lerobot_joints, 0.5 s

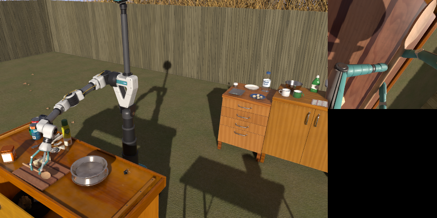R joints 76 11 -83 30 -113 51 -157, 861 -105 945, 50 0 -86, 86 1 50, 51, tips 0 5 193, 39 23 200, -39 23 200. Torso joints 485. Base. Camera 1619 1344 2081, -78 -46 -42, -52 86 1
{"j1.pos": 75.5, "j2.pos": 11.3, "j3.pos": -82.5, "j4.pos": 29.8, "j5.pos": -112.8, "j6.pos": 51.3, "j7.pos": -157.1, "grip.pos": 29, "thumb_x.pos": 0.0, "thumb_y.pos": 4.9, "thumb_z.pos": 193.3, "index_x.pos": 38.9, "index_y.pos": 23.3, "index_z.pos": 200.0, "middle_x.pos": -38.9, "middle_y.pos": 23.3, "middle_z.pos": 200.0, "t1.pos": 484.5, "forward.pos": 0.0, "left.pos": 0.0, "turn_left.pos": 0.0}

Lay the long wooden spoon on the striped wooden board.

{"j1.pos": 75.0, "j2.pos": 10.7, "j3.pos": -82.4, "j4.pos": 28.5, "j5.pos": -112.7, "j6.pos": 50.5, "j7.pos": -157.8, "grip.pos": 30, "thumb_x.pos": 0.0, "thumb_y.pos": 12.1, "thumb_z.pos": 189.9, "index_x.pos": 39.3, "index_y.pos": 16.7, "index_z.pos": 199.6, "middle_x.pos": -38.9, "middle_y.pos": 16.3, "middle_z.pos": 199.6, "t1.pos": 484.5, "forward.pos": 0.1, "left.pos": -0.1, "turn_left.pos": 0.0}
